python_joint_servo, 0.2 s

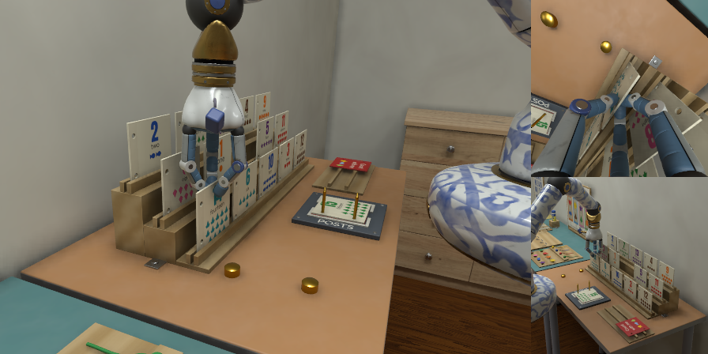R joints -16 42 15 86 -12 53 34, 539 231 106, 1 1 -100, 100 0 1, 1, tips 0 -10 147, 7 4 146, -6 4 146. Torso joints 498. Base. Camera 277 701 301, 34 -89 -31, -93 -37 5
arm.servo_j([-0.274, 0.740, 0.259, 1.502, -0.215, 0.918, 0.595])
arm.gripper.move(0.001)
arm.move_thumb(0.000, -0.010, 0.147)
arm.move_index(0.007, 0.004, 0.146)
arm.move_middle(-0.006, 0.004, 0.146)
torso.move(0.498)
base.move(0.000, 0.000, 0.000)

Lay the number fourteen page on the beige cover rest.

arm.servo_j([-0.223, 0.669, 0.274, 1.543, -0.188, 0.964, 0.548])
arm.gripper.move(0.000)
arm.move_thumb(0.000, 0.000, 0.142)
arm.move_index(-0.004, -0.003, 0.139)
arm.move_middle(0.004, -0.002, 0.139)
